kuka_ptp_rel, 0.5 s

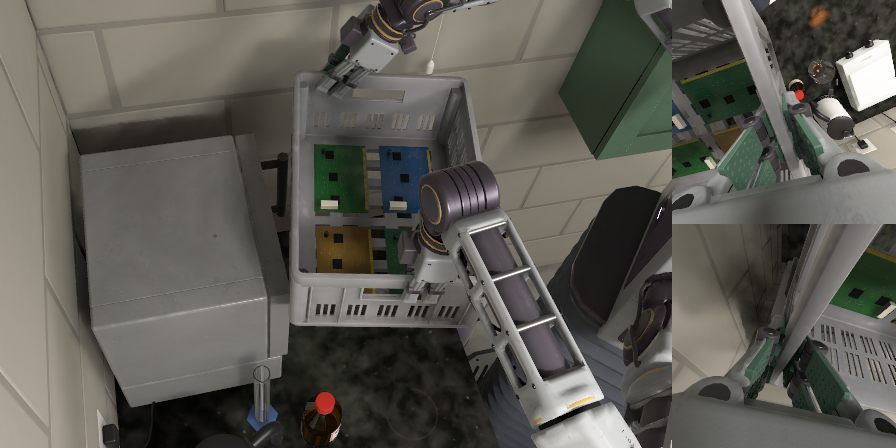R joints 123 7 -111 67 -66 63 -156, 703 98 575, 42 25 -87, -53 85 -1, 10. L joints 7 114 18 123 -57 96 -111, 392 362 563, 1 1 -100, -53 85 0, 10. Torso joints 506. Camera 311 876 1467, 22 -50 -84, -85 -52 8

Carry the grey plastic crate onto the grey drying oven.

R: PTP_REL {A1 -1.85, A2 -11.30, A3 -0.83, A4 -16.18, A5 -0.03, A6 4.49, A7 5.15}
R: GRIP(0.0)
L: PTP_REL {A1 -11.77, A2 3.34, A3 3.09, A4 -18.30, A5 -3.24, A6 -0.30, A7 -24.18}
L: GRIP(0.3)
